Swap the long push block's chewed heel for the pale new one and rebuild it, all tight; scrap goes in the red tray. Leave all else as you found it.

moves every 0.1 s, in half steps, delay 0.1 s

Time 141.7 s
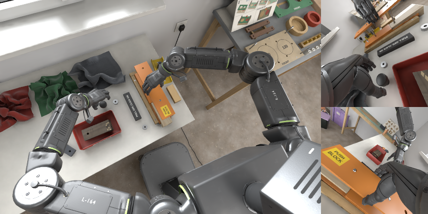C572 R516687326504600493414500448064t512500605i517576606m503576605r490576603l477574592e603625327 L455702311500600500434500425056t513495605i518426606m503426605r490425603l477428592e442625228

R502570499e486540490 L503530501t500484498i500507499m500504499r500504499l499502499
R503564498e485536491 Lt499500500i500501500m500501500r500502500l499498498
R503552498e487532492 Lt501488498i500509499m500506499l499500498
R503542498e490526492 Lt500505500i500500501m500501500
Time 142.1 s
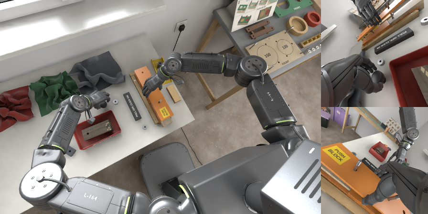C572 R516698326504600493415500448064t513499605i517576606m503576605r490576603l477574592e601631326 L455708311500600500434500425036t513482604i518434605m503433605r490433602l477432593e443628230

R503532498 Li500499500l500501500
R503526498 Lt499507501
R502516499
R502510499
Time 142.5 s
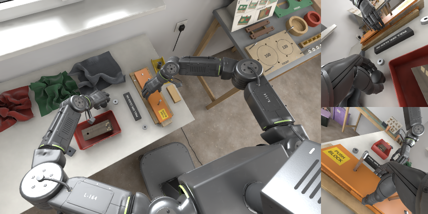C572 R516704326504600493415500448064t513500605i517576606m503576605r490576603l477574592e600635325 L455708311500600500434500425040t513486604i518434605m503434605r490433602l477432592e443628230

hold
hold
Lt500499500
hold
hold
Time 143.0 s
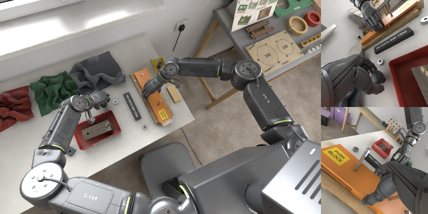C572 R516705326504600493415500448064t513500605i517576606m503576605r490576603l477574592e600635325 L455708311500600500434500425041t512487605i518434605m503434605r490433602l477432592e443628230

Rt501518501i500491501m500495500r500498500 Lt500495500i500505500m500505500r500505500l500505500
Rt499500500i500499500m500499500r500500501
Rt500499500i500501500m500501500r500501500l500501500 Lt500495500i500505500m500505500r500505500l500505500
Rt500499500i500502500m500502500r500502500l500502499 Lt500495500i500505500m500504500r500505500l500505500
Rt500499500i500502500m500502500r500503500l500503499 Lt500499500i500503500m500504500r500505500l500505500
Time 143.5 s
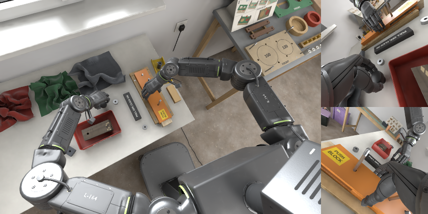C572 R516705326504600493415500448068t513497605i518578606m503577605r490577603l477575592e600636325 L455708311500600500434500425032t512483605i518439605m503439605r490439602l477437592e443628231

Rt500499500i500502500m500503500r500503500l500504499 Li500501500m501500500r500506500l500505500
Rt500494499i500509499m500511500r500511500l499511495 Lt501492498i500504499m500501499
Ri500509499l500510495 Lt501484496i500507498m500502499
Rr500508499l500509496 Lt502480495i499510498m500504499
